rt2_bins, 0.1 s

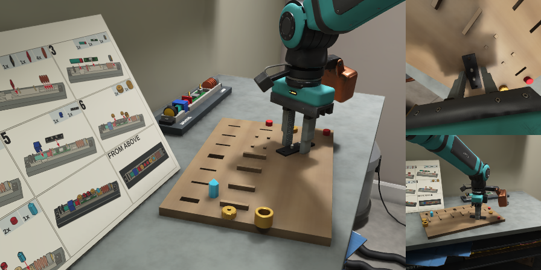R 539 -273 27, 0 0 -100, 97 -23 0, 34. Camera 218 395 358, 58 -71 -40, -77 -64 1

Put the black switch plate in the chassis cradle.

0 128 128 128 128 128 127 209
